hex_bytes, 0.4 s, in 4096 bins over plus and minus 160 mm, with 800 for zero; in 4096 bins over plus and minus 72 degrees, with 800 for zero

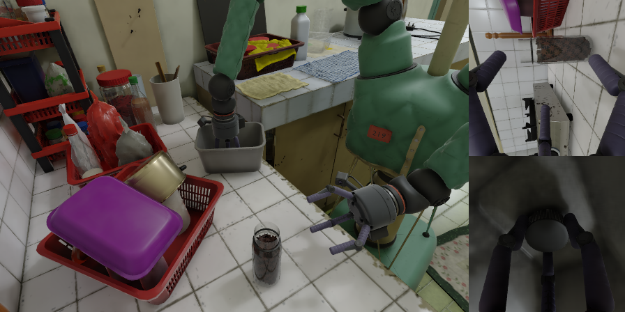R -55 521 719, 0 100 0, -2 0 100, 51. L 134 435 342, -96 18 -22, 4 85 52, 102. Camera 1232, -4 59 81, 100 7 0

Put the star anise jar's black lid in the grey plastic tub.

8057F5824800800800553800800800800800800000
